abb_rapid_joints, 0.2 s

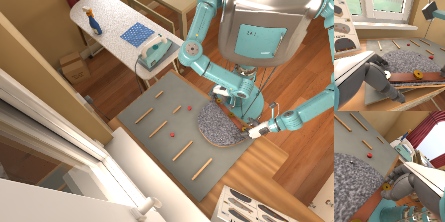R joints 85 13 -109 91 90 -104 -159, 380 -127 69, 0 0 -100, -48 -88 0, 28, tips 15 25 125, 24 68 125, 7 68 125. L joints 59 30 -77 77 98 -32 10, 504 13 57, -36 -60 -72, -89 46 5, 71, tips 15 13 123, 15 -104 124, 6 -43 74. Torso joints 301. Base. Camera 967 -115 1043, -42 -24 -88, -29 95 -12
T_ROB_R: MoveAbsJ [85.3,12.8,-108.8,91.3,90.1,-103.8,-159.0], vmax, fine, tool0;
T_ROB_R: g_MoveTo 27.7;
T_ROB_R: Set_thumb [15.2,25.2,124.5];
T_ROB_R: Set_index [23.7,67.9,125.0];
T_ROB_R: Set_middle [6.5,67.8,125.1];
T_ROB_L: MoveAbsJ [58.8,29.6,-76.5,76.6,98.4,-32.2,10.3], vmax, fine, tool0;
T_ROB_L: g_MoveTo 71.0;
T_ROB_L: Set_thumb [14.8,12.6,122.6];
T_ROB_L: Set_index [15.3,-104.0,124.3];
T_ROB_L: Set_middle [6.1,-42.7,74.1];
Set_torso [301.4];
Set_base [0.0,0.0,0.0];

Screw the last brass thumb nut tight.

T_ROB_R: MoveAbsJ [85.3,12.6,-108.7,90.9,90.1,-103.9,-159.3], vmax, fine, tool0;
T_ROB_R: g_MoveTo 20.8;
T_ROB_R: Set_thumb [16.2,33.2,122.5];
T_ROB_R: Set_index [23.7,65.9,125.0];
T_ROB_R: Set_middle [6.5,65.8,124.1];
T_ROB_L: MoveAbsJ [57.7,28.9,-76.1,74.7,100.0,-33.1,8.2], vmax, fine, tool0;
T_ROB_L: g_MoveTo 72.3;
T_ROB_L: Set_thumb [14.8,12.7,122.6];
T_ROB_L: Set_index [15.4,-105.9,123.3];
T_ROB_L: Set_middle [6.1,-45.7,79.1];
Set_base [0.1,0.1,0.0];
